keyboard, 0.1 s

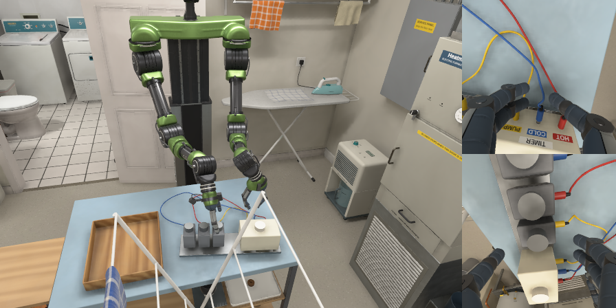R -26 888 863, 22 98 2, -4 -1 100, 96, tips 0 -57 146, 12 55 147, -12 56 147. L 133 935 1003, -7 99 -12, 99 9 12, 26, tips 0 22 145, 12 -22 147, -12 -21 147. Base. Camera 1889, 2 55 83, 100 -4 0

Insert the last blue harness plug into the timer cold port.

R> d1 f10 x1 L> x1
